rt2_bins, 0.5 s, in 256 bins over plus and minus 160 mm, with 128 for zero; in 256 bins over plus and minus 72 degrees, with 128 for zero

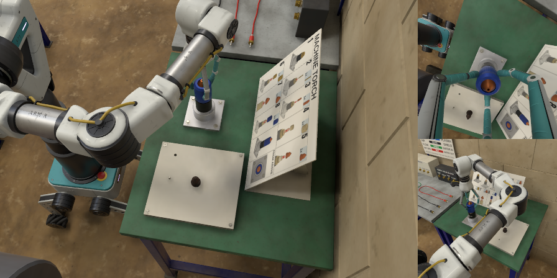R 542 35 986, 1 -1 -100, 99 -13 1, 48, tips 0 -28 199, 27 16 199, -26 15 199. Camera 670 -634 1912, -8 47 -88, 99 13 -2

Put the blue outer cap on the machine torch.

0 128 130 128 128 128 31 207 128 128 128 128 128 128 128 128 128
